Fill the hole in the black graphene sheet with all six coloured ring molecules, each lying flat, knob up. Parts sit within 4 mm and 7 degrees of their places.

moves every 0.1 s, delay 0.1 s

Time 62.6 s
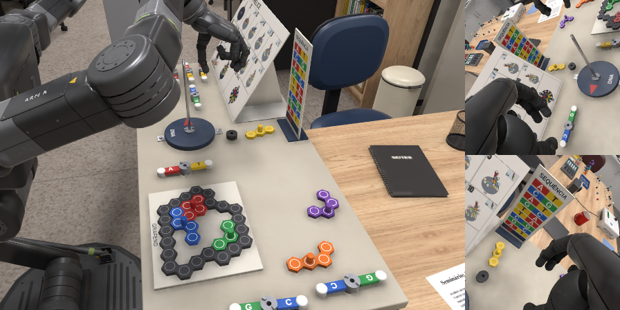C539 R494602453500600499597501526049t515514624i524576625m506580625r490540566l479539560e466564366 L443593520500600500412500548027t515474624i524432625m506432625r490460566l478461559e369594558

R532556525501498500500t500509500i500495500m500493500
R532554525501498499500t500504500i500497500m500495500
R531555525t500503500m500497500
R529552524501499499500t500500499i500499500m500499500
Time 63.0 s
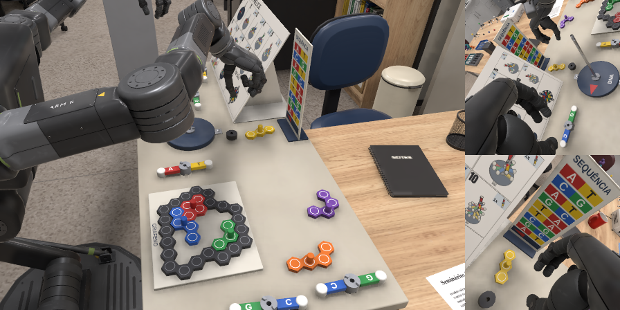C539 R507625464499600500596501528031t515523624i524569625m506570625r490540566l479539560e470578376 L443593520500600500412500548027t515474624i524432625m506432625r490460566l478461559e369594558

R527547521501498499500t500508499i499496499m500496499r500500498l500500499
R522538517t500501500i500499500m500499500r500500499l500501500
R516528512t500503500i500498500m500497500
R508514506t500498500i500501500m500501500r500500501l500500501
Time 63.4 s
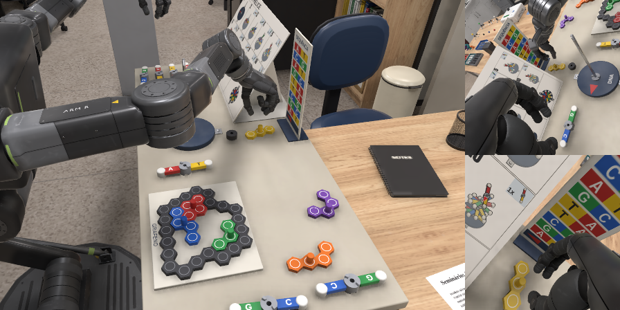C539 R517643472499600500595501530025t515527624i523567625m506567625r490540565l479539559e470589387 L443593520500600500412500548027t515474624i524432625m506432625r490460566l478461559e369594558

R503504501t500499500i500501500
hold
hold
hold
hold
